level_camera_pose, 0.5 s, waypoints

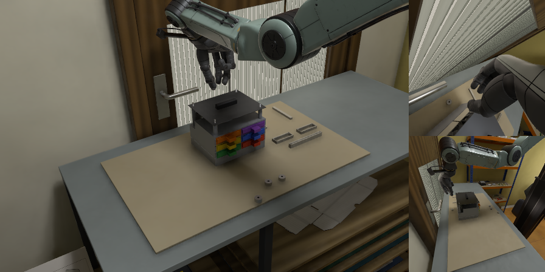R 11 488 1083, 13 98 -14, 55 4 83, 26, tips 19 34 149, 31 79 150, 8 79 150, -13 49 80. Base. Camera 654, -3 53 85, 100 6 0
R503622521513598486555504583026t500500500i500500500m500500500r500500500 B500500500

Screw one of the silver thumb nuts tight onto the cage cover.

R503647521512598487556505583026
